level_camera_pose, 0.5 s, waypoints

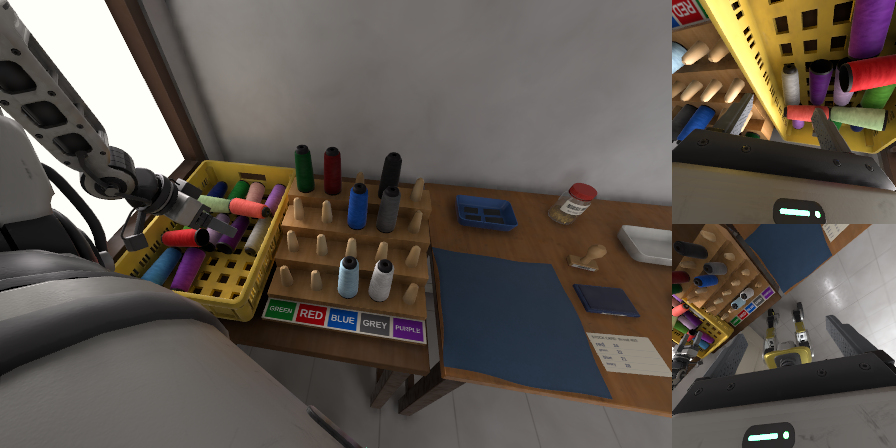R 260 14 176, 0 100 0, 83 0 -56, 110. L -256 415 375, 35 88 32, -82 12 56, 82. Base. Head 34 48. Camera 584, 0 74 67, 100 0 0
R565503294500600500583500444110 L436604344535588532418512556082 B500500500 E500500

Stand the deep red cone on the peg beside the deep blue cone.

L418608348519598512475493597082
